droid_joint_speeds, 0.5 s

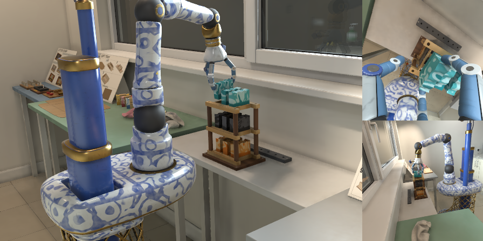R joints -61 1 -45 103 -1 69 107, 441 104 300, 13 0 -99, -1 -100 0, 86, tips 0 -50 146, 45 25 147, -45 25 147. Torso joints 457. Base. Camera -615 -1195 627, 53 80 -27, 82 -57 -5

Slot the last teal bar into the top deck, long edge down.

[-0.01, 0.00, 0.02, 0.07, -0.05, -0.08, 0.02, 0.50, 0.000, 0.000, 0.000, -0.004, 0.000, -0.002, 0.005, 0.000, 0.000, 0.000, 0.000, 0.000, 0.000]
